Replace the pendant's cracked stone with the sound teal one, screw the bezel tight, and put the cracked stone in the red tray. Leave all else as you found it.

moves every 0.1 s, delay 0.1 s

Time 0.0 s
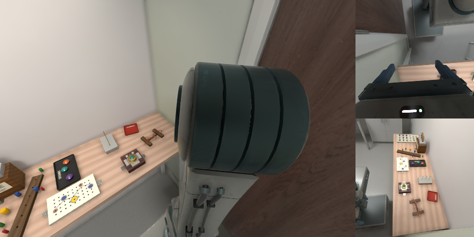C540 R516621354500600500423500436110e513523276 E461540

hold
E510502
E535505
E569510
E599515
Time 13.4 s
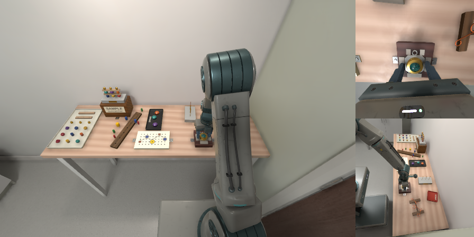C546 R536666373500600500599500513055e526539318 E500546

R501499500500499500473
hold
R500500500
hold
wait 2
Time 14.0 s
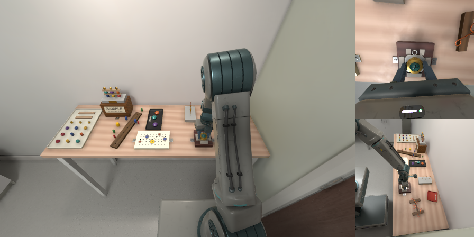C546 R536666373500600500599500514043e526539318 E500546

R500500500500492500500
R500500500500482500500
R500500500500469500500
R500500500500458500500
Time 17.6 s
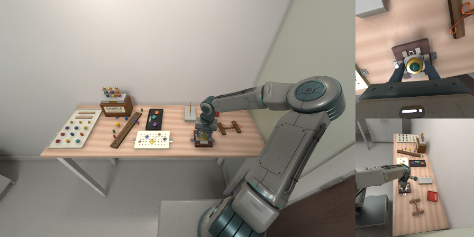C546 R537665373500600500599500486055e587557320 E500546

hold
R500500500500508500500
R500500500500518501500
R499499499500531501500e492492499
R499499499500542500500
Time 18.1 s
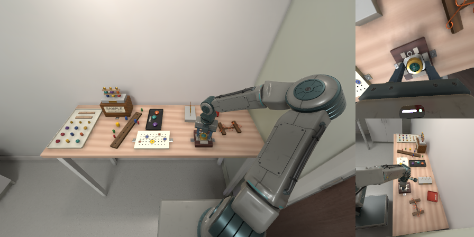C546 R536665373500600500592500461055e585555320 E500546

R500500500500550500500
R500500501500554500500
R500500500500555500500
R500500500500556500500e480488498
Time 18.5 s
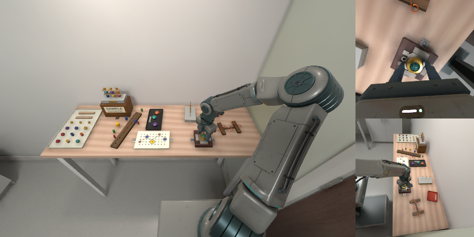C546 R536666373500600500538500407055e575549319 E500546

R500500500500556500500
R501500500500555500500
R500499500500555501500
R500499500500556501500
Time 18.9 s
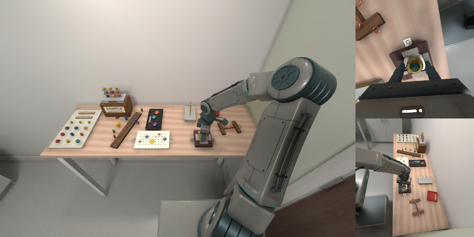C546 R537665373500600500457500410055e567544319 E500546

R500500500499556500500
R499500500499555500500
R500500500500555500500e482494499
R501500499500556500500
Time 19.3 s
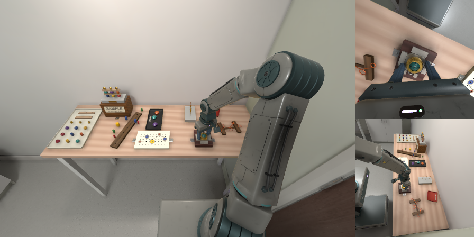C546 R536665373500600500404500472055e557541318 E500546

R501500499500556500500
R499500500500555500500
R499500500500555500500
R501500500500555500500
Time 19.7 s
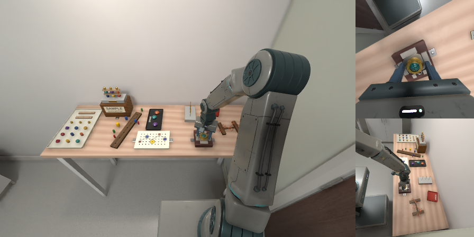C546 R536665373500600500415500552055e549539318 E500546

R500500500500555500500
R500500500500556500500e485498500
R500500500500556500500
R501500500500555500500
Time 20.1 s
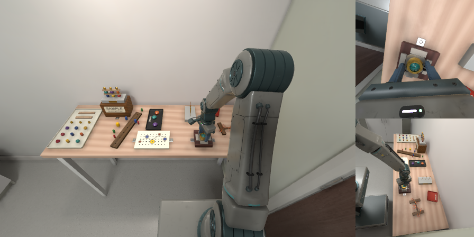C546 R536665373500600500481500598055e541538318 E500546

R500500500500555500500
R500500500500556500500
R500500500500556500500
R500500500501555500500
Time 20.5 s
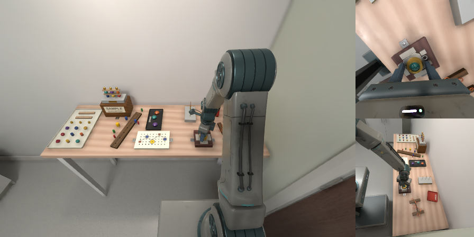C546 R536665373500600500560500580055e533538318 E500546

R500500500501551500500e486501499
R500500500500546500500
R500500500500536500500
R500500500500524500500
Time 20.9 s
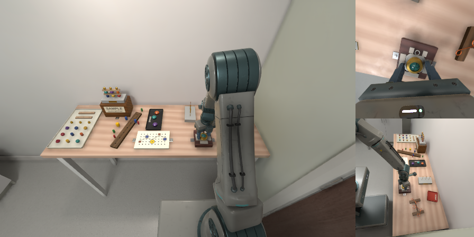C546 R536665373500600500597500524055e527539318 E500546

R500500499500512500500
hold
hold
R500499500500500500473
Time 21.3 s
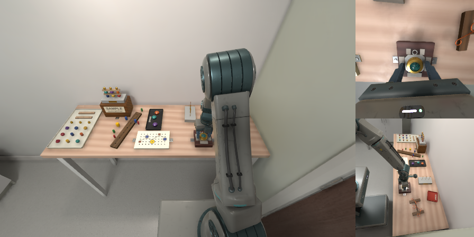C546 R536665373500600500599500514055e526539318 E500546

hold
hold
hold
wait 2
R501500500500491500500
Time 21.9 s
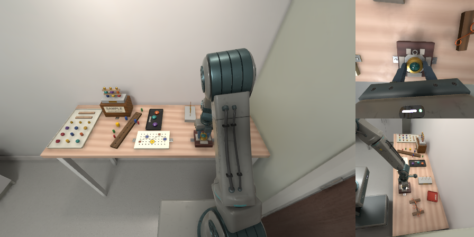C546 R536665373500600500599500513043e526539318 E500546

R501500500500482500500
R500500500500469500500
R500500500500458499500
R500500500500450500500
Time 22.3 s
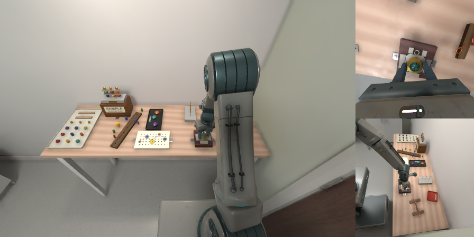C546 R536665373500600500589500547043e530538318 E500546

R500500500500446500500e521499500
R500500500500445500500
R500500500500445500500
R500500500500444500500
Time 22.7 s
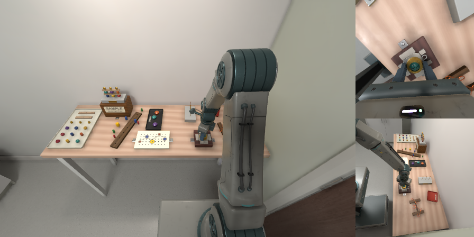C546 R537665373500600500528500596043e538538318 E500546

R500500500500444500500
R499500500500445500500
R499500500500445500500
R499501500500444500500e521502501
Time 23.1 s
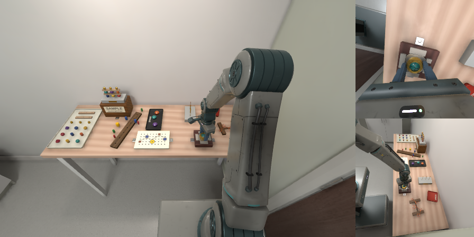C546 R536665373500600500440500580043e545538318 E500546

R500501500500444500500
R500501500500445500500
R500501500500445500500
R500501500500444500500
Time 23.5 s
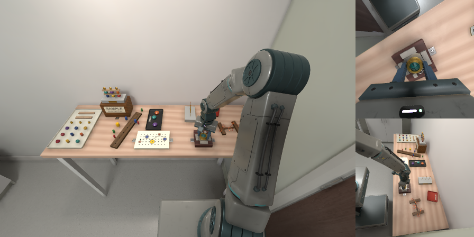C546 R537665373500600500400500509043e554540319 E500546

R500501500500444500500
R500500500501444500500e522506500
R500500500501445500500
R500501500500445500500
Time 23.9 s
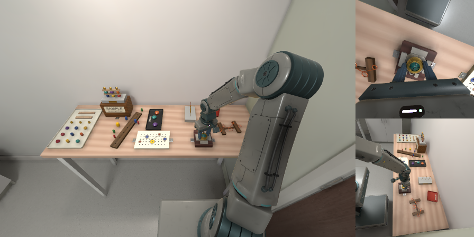C546 R537665373500600500420500440043e562542319 E500546

R500501500500444500500
R500501500500444500500
R500501500500445500500e524512501
R500501500500445500500
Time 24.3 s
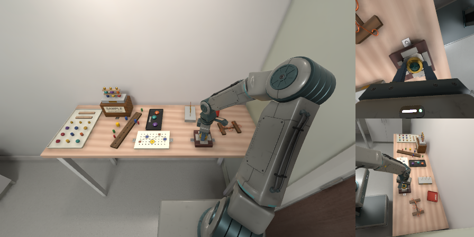C546 R537665373501600500501500400043e572546319 E500546

R500501500500444501500
R500501500500444500500
R500501500500445500500
R500501500500448500500e523516501
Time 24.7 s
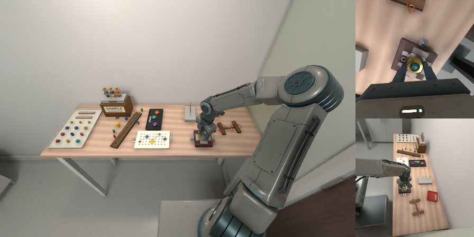C546 R536665373501600500567499426043e581552320 E500546

R500501500500453501500
R500501500500464501500
R500500500500476500500
R499499500500488500500
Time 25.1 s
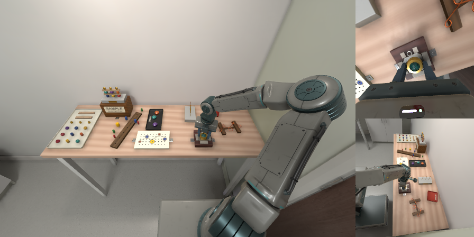C546 R536665373500600500598500479043e587557320 E500546

R500498500
R500497500
R500497500
hold
